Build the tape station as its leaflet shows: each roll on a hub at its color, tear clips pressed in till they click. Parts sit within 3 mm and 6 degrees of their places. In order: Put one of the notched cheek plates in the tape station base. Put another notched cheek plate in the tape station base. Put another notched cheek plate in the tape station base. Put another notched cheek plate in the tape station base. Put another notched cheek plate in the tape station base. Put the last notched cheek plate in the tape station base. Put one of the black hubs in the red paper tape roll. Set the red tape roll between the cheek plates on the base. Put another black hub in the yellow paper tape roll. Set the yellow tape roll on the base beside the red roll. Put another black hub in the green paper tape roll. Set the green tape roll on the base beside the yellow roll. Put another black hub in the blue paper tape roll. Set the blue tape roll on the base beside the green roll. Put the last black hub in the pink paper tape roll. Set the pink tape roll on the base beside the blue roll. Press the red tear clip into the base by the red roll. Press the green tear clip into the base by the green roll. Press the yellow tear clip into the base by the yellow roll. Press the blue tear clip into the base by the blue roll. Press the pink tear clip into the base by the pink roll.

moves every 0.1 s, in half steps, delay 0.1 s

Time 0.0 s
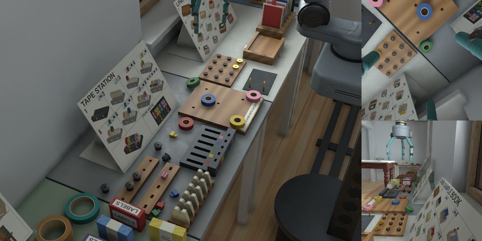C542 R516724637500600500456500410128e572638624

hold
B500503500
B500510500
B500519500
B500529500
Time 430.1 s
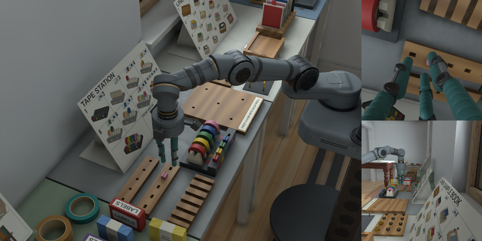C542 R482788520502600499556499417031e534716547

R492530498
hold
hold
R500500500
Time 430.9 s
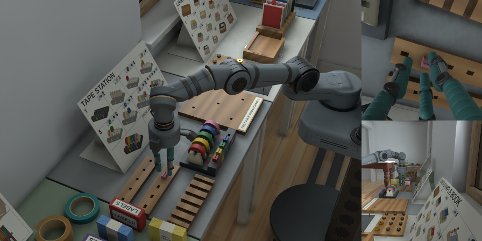C542 R482792520500600499556499417031e534719547

R500518500
R499518503
R499514498
R498510494
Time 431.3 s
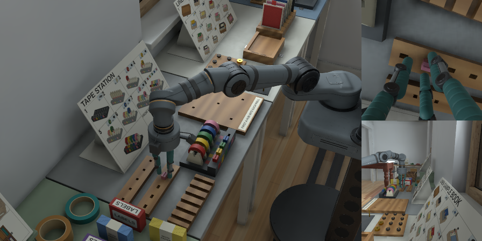C542 R481796520501600500556500417031e533721547

R499506496
hold
hold
hold
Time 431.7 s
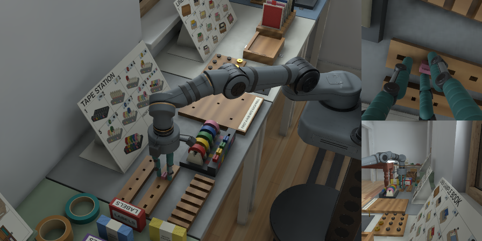C542 R481797519501600500556500417031e533721546

R499500498500500500482
hold
R500500500
hold
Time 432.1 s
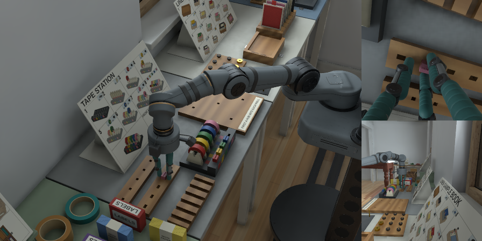C542 R481797519501600500556500417020e533721546

hold
hold
hold
R500500500500502500492
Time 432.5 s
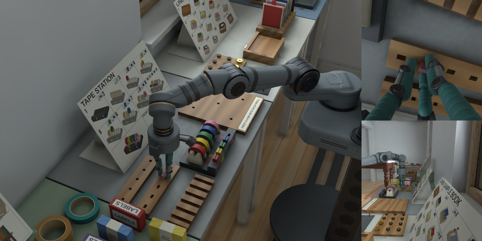C542 R481797519501600500556500417019e533721546

hold
hold
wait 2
R500478500
R500454500
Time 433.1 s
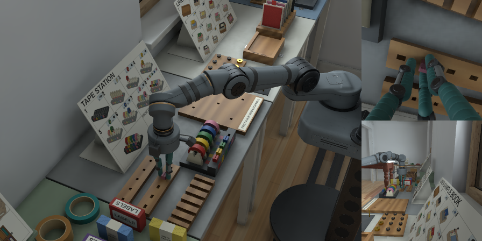C542 R481795519500600500556500417019e533720546

R502430503
R508414504500498500500
R525422519
R548438537
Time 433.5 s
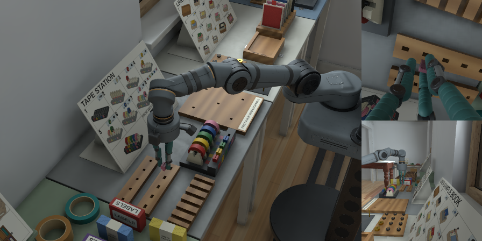C542 R483779521500600500556500417019e536710547

R565464552e552420571
R578486560e560432583
R582500562501498497500
R582502562
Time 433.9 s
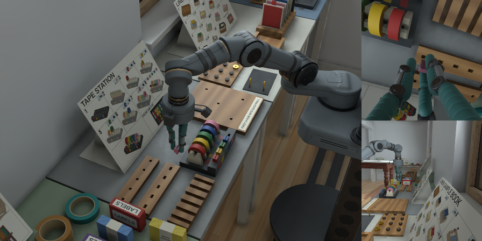C542 R499774533499600500557501418019e550694564

R584500561
R582500562501498497500
R581500563
R579500562
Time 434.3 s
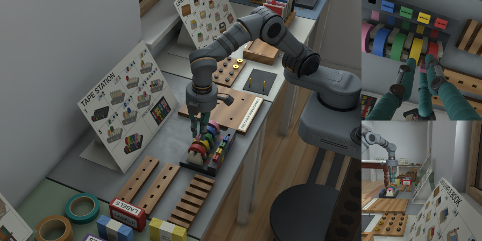C542 R515774546499600500558501418019e565683578

R579500562
R579504562501498497500
R572524555
R560546544
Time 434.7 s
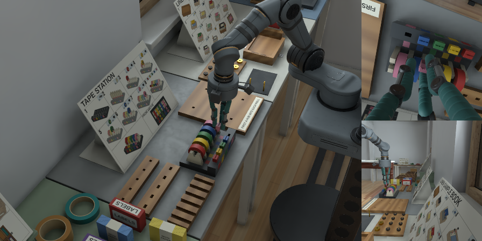C542 R532775559499600500559501419019e579677590

R535552526
R512546511
R501528502
R499510498
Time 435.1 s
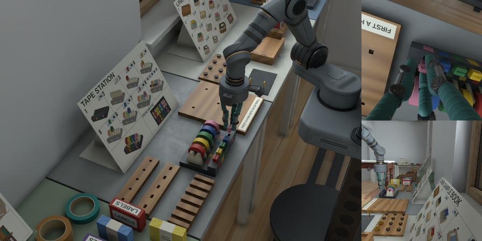C542 R539786564500600501559500419019e579678590

hold
hold
R500502500
R499504498497498499500
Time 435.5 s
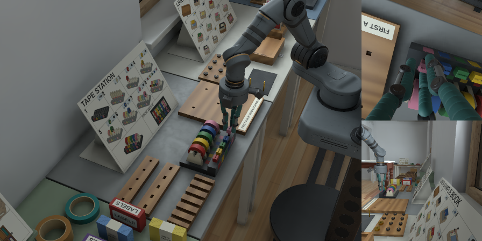C542 R539786564500600500559500419019e579678590

R499506498
R498506501
R498508501
R500510500
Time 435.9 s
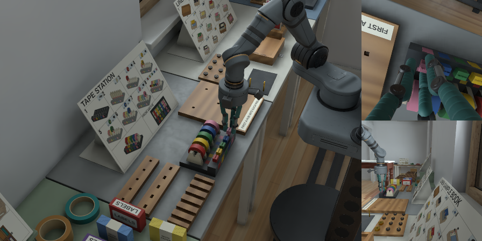C542 R538788564500600499559499419019e578679590

R502510499
R500510500
R500506500
hold
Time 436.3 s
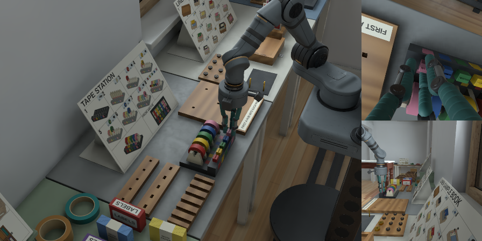C542 R538790564500600499559499419019e577679590

hold
hold
R500504500500502500500
R500510500
R500516500
